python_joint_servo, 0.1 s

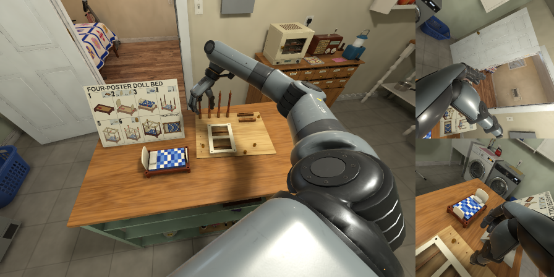R joints 52 61 -38 69 111 -88 -63, 598 -325 203, -16 3 -99, 17 99 0, 55, tips 17 3 124, 26 74 125, 6 74 125, -13 40 67. L joints -35 98 84 137 -103 52 -14, 431 153 630, 67 -73 13, -71 -59 39, 96, tips 17 13 122, 29 -106 123, 6 -107 125, -18 -107 121. Torso joints 749. Base. Head -33 50. Camera 115 -42 659, 54 -35 -76, -54 -84 0
right.servo_j([0.900, 1.068, -0.671, 1.212, 1.937, -1.544, -1.098])
right.gripper.move(0.055)
right.move_thumb(0.017, 0.003, 0.124)
right.move_index(0.026, 0.074, 0.125)
right.move_middle(0.006, 0.074, 0.125)
right.move_ring(-0.013, 0.040, 0.067)
left.servo_j([-0.609, 1.713, 1.462, 2.393, -1.797, 0.910, -0.244])
left.gripper.move(0.096)
left.move_thumb(0.017, 0.013, 0.122)
left.move_index(0.029, -0.106, 0.123)
left.move_middle(0.006, -0.107, 0.125)
left.move_ring(-0.018, -0.107, 0.121)
torso.move(0.749)
base.move(0.000, 0.000, 0.000)
head.move(-0.572, 0.868)

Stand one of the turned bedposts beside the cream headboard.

right.servo_j([0.875, 1.126, -0.633, 1.169, 1.941, -1.486, -0.969])
right.gripper.move(0.048)
right.move_thumb(0.016, 0.011, 0.123)
right.move_index(0.026, 0.074, 0.124)
right.move_ring(-0.013, 0.040, 0.068)
head.move(-0.569, 0.868)
